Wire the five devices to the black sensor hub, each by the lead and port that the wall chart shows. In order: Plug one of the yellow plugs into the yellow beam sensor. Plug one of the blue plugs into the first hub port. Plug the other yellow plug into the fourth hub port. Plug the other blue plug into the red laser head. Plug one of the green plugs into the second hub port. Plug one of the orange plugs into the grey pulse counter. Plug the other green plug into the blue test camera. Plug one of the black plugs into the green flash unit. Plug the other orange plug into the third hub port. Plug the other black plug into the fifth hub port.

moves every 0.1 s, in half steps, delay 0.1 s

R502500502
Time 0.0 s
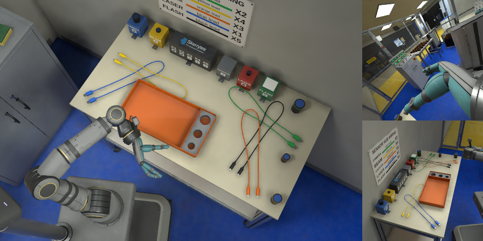C570 R473813325594527480476514404081t513490603i518589604m503590605e379801305

R498504517498494502500
R491508543495484505500
R485514571491472506500
R479520591490462508500
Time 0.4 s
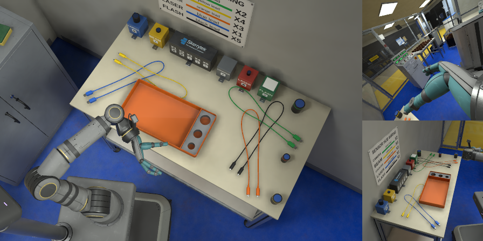C570 R471815330595528487483511402081t513490603i518589604m503590605e380800304

R475524600490458510500e505498493
R470526605490456510500e507496494
R467530603490456510500e510496498
R465532600488456511500e512494497
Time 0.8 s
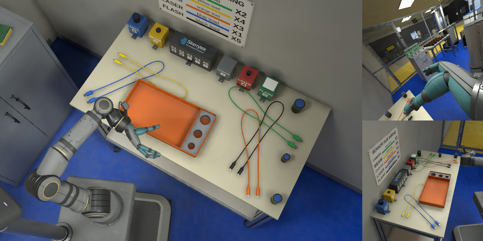C570 R466819348594533508507504400081t513490603i518589604m503590605e381800303

R462536596488458511500
R457538593490456510500
R452540590490456510500
R447544585490456510500
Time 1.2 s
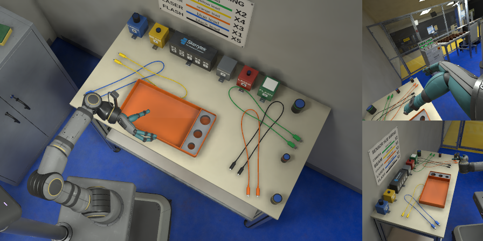C570 R460825363588539526529499404081t513490603i518589604m503590605e383799303

R442548580488456511500e510496500
R439552575488456511500e506498501
R435556569488456511500
R432558564488458511500
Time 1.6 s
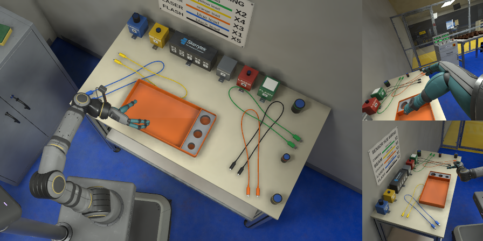C570 R449833377577546545552495415081t513490603i518589604m503590605e385798303

R431560560488458511500
R428562557490458512500
R428562553490456512500
R427562551488456513500
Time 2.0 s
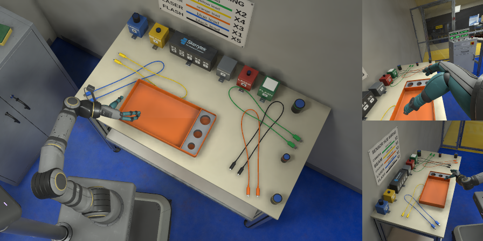C570 R436844388561554559572494431081t513490603i518589604m503590605e386797303

R427564549488456511500
R424566547488456511500
R424566545488456511500
R424566543488456511500
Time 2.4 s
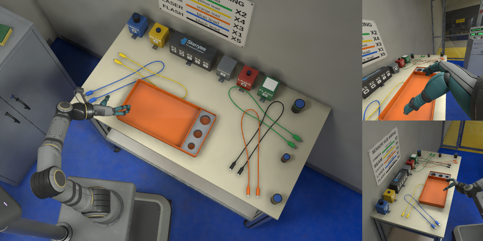C570 R421857397538562568589494455081t513490603i518589604m503590605e385798305

R425566543488456511500
R425566541488458511500
R432560537490462510500
R443550531492468510500
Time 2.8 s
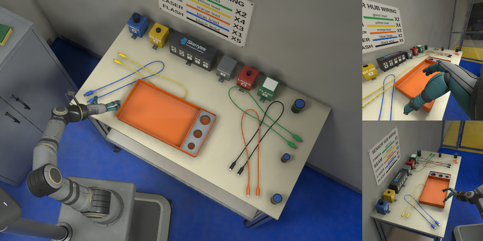C570 R408867403520568571597497476081t513490603i518589604m503590605e381800306

R462534521493476508500
hold
hold
R500500502
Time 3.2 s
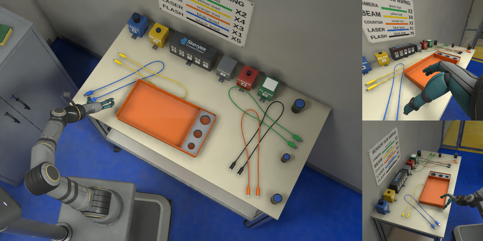C570 R401873406508571570599500488081t513490603i518589604m503590605e379801308

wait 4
R504498501
hold
hold
hold
B501501499
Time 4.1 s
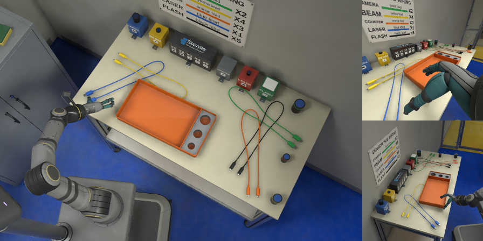C570 R401873407508571570599500489081t513490603i518589604m503590605e379801308

B505506493
B512515481
B521525468
B529534458
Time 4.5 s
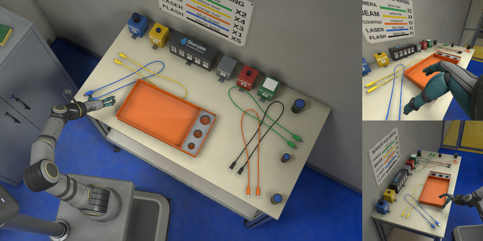C570 R403872412512571570599500484081t513490603i518589604m503590605e375801315

B535541449
B539545443
B542548439
B542548439
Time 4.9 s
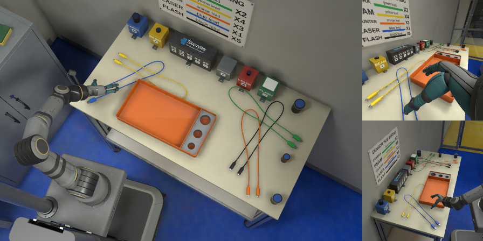C570 R407873427521571567595500470081t513490603i518589604m503590605e367801332

B540545442
B536541448
B530535456
B522526467
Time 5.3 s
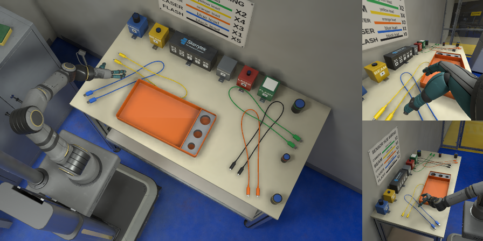C570 R415873446533571562588500453081t513490603i518589604m503590605e359801362

B514516479
hold
hold
hold
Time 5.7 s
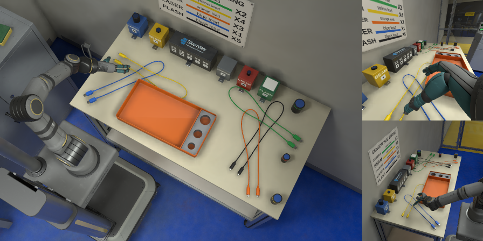C570 R418873449535571561587500450081t513490603i518589604m503590605e358801368

hold
hold
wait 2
Rm500498500
Ri498500500m500484499
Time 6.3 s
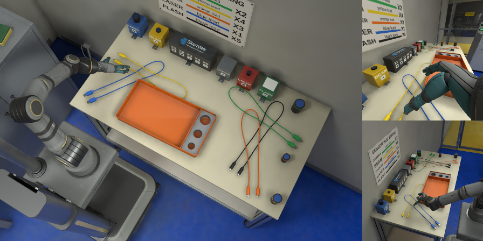C570 R418873449535571561587500450081t513490603i518589604m503590605e358801368

Ri496500500m500463488
Ri496500500m501453468
Ri497500500m502464463
Rm501484473
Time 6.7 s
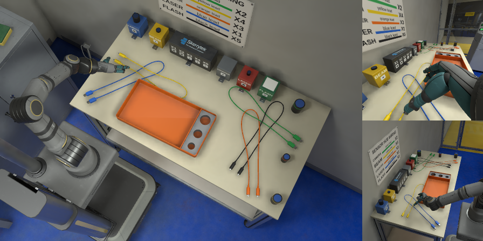C570 R418873449535571561587500450069t513490603i514589604m504553593e358801368

Rm501496488
Rm500499494
Rm500500496
R501496504500498500500m500500497
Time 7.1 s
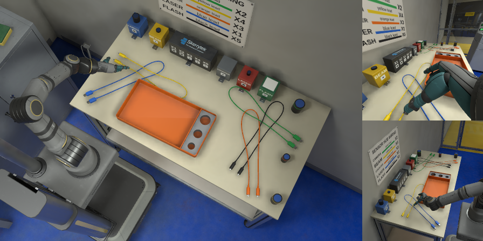C570 R418873449535571561587500450061t513489603i513589604m505536565e358801368

R501480516504492501500
R502452538513480501500
R501418561521464502500e532478466
R503386579526448498500e545474455
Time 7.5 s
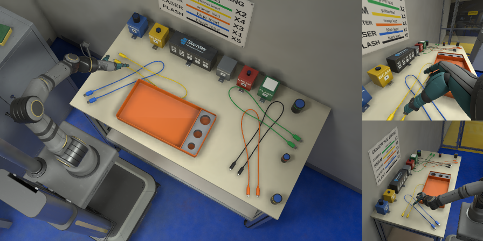C570 R417868453531568566590502456061t513489603i513589604m505537563e361799365

R507362589530436497500e565470449
R515352585531428493500e587472448
R527360576529422492500
R538392563524418487500e621490463
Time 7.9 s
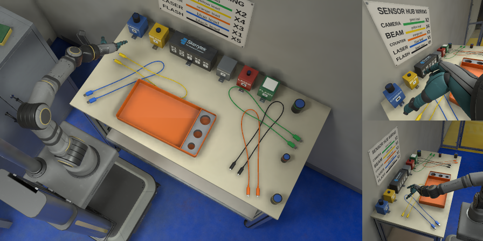C570 R417848466508557582599505487061t513489603i513589604m505536562e370795358

R550440550515418484500e629502482
R551498538506418482500e629516500
R545558527496420482500e623528520
R534608515486424483500e614540534
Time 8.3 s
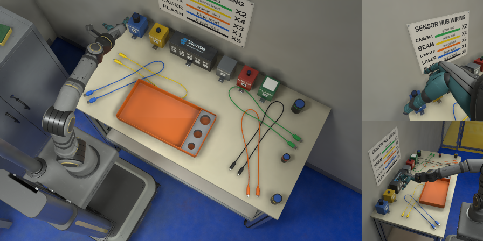C570 R423834476472550582594497534061t513489603i513589604m505536562e392795354

R519644502480428484500e600548546
R504662489474434485500e584550549
R493656479475442489500e564548547
R489630476478454493500e546538541
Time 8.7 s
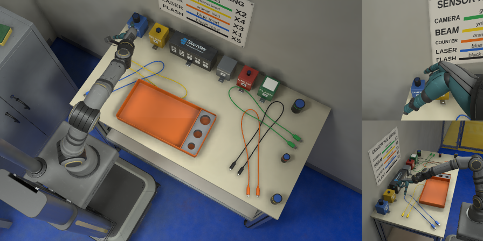C570 R426856477447561559570494571061t513489603i513589604m505536562e410802361

R489592478483468496500e527528529
R493550485e512514518
R498520492496492499500
R500504498
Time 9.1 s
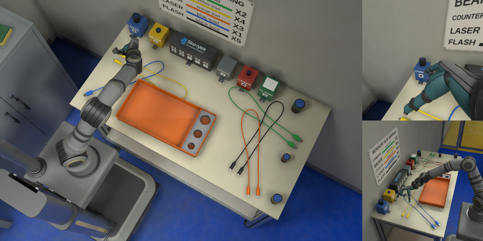C570 R424874472438568539553500585061t513489603i513589604m505536562e416808367

hold
hold
R500526500t500501500i500499500
R500558500t500506501i500494501
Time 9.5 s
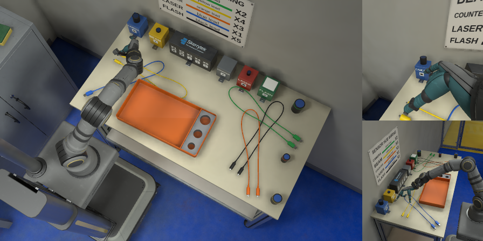C570 R424876472438568538552500585060t513490603i513588604m505536562e417808367

R500590500t500512501i500489501
R500604500500502500500t500515501i500485501
R500598500t500513500i500486500
R500580500t500512500i500487500
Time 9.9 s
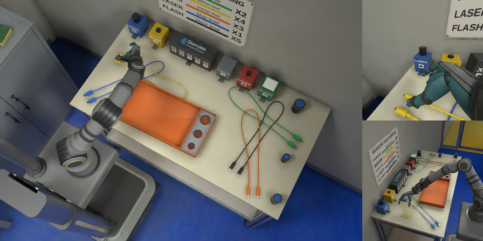C570 R424890472438568538552500585041t513503605i513575605m505536562e424814368

R500550500t500513500i500488500
Rt500506500i500495500
Rt500510499i500491499m500500499
Rt500499500i500498500m501500500
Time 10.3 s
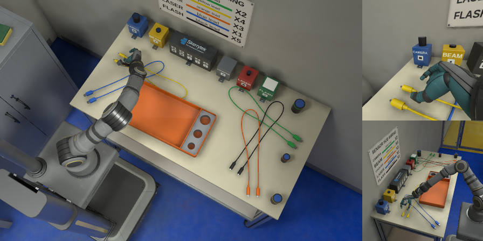C570 R424898472438568538553500585023t513515605i513563605m505536562e431822368

Rt500503500i500496500m500500501
Rt500502500i500498500m500500501
Rt501519495i502482495m500500498
Rt500501500i499500500m500500499
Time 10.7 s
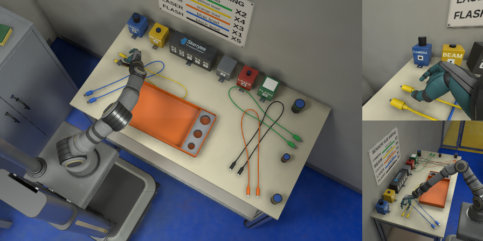C570 R424898472438569538553500585016t513518604i513558605m505536563e431823368

Rt500505499i500496499
Rt500493502i499509502m500500501
Rt500496501
hold
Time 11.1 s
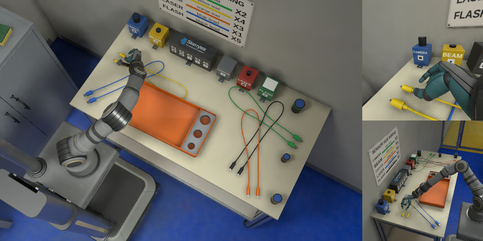C570 R424898472438568538553500585011t513523604i513555604m505536562e431823368

R493502504
R476508513
R467516519
R469524519
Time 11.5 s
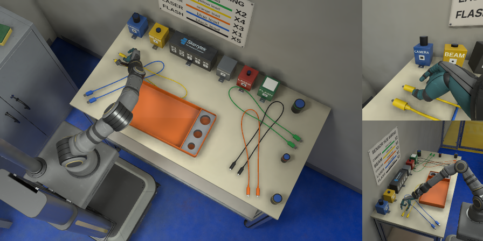C570 R420899474438568538553500585015t513520604i513559605m505536562e432825369

R479528515
R486530509
R493526506
R496516501
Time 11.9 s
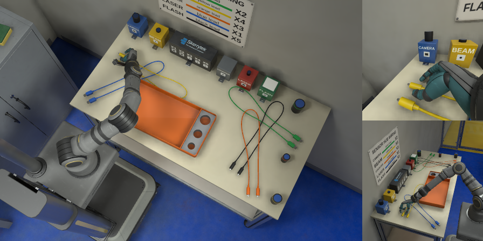C570 R417904476438569538553500585015t513520604i513559605m505536562e435830369

hold
hold
R500500500t500505500i500496500
hold
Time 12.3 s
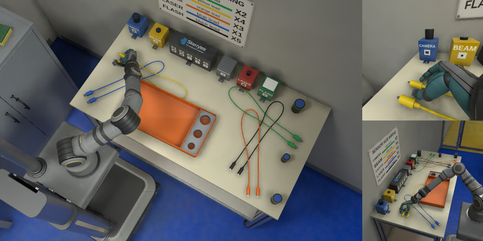C570 R417905476438569539553500585015t513520604i513559605m505536562e437833369

Rt499505500
Rt499504500i500496500
Rt499503500
Rt499504500i500496500
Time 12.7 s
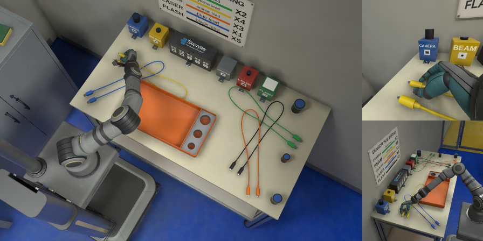C570 R417905476438568538553500585007t513526604i513554605m505536562e437833369

Rt499504500i500496500
Rt499501500i500499500
Rt500508497i501493497m500500499
Rt501516494i503485494m500500497
Rt501512496i502489496
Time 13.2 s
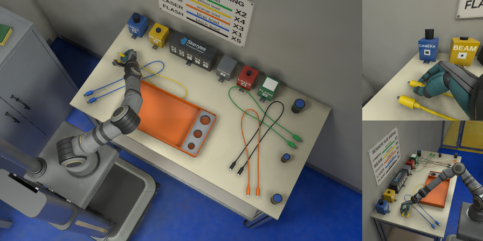C570 R417905476438568538553500585004t514527605i513552605m505536562e437833369

Rt500509497i501492498m500500497
R500486500m500500497
R500466500
R500450500i501491497m500500497
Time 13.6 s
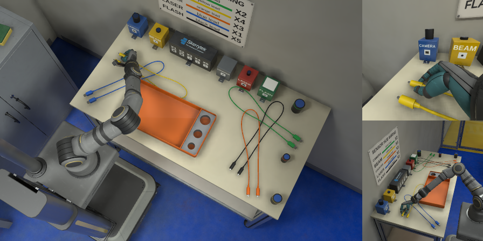C570 R417905476438568539553500585003t513529604i513551605m506537558e437833369

R500444500
R500454500
Rm500500498
hold
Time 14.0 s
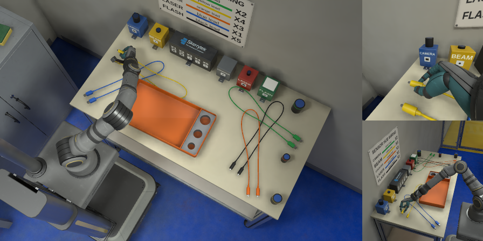C570 R417896476438568539553500585003t513528604i513551605m506537556e429822370

hold
Rm500501498
hold
R502496500500502500500
R508490500500512500500
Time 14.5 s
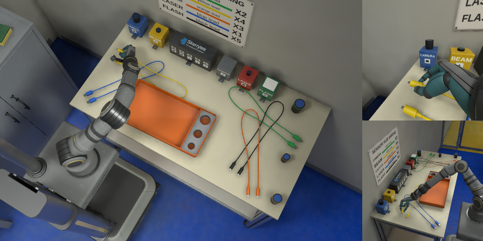C570 R417895476438568538553500585003t513528604i513551605m506538553e429822370

R514484499498520498500
R516482499498530498500
R522480497498538498500
R530476497500544500500
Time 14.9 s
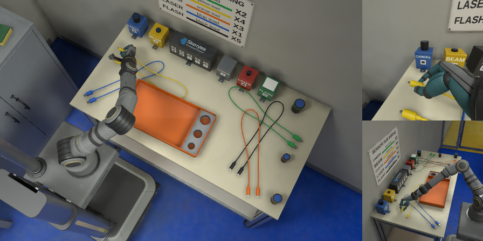C570 R419893476445570546565501576003t513528604i513551605m506538553e438830362

R533476499502546500500t501508497
R529486500502548500500
R528490498502546500500t502511496i502489496
R528494498500546500500t502513496i502487496
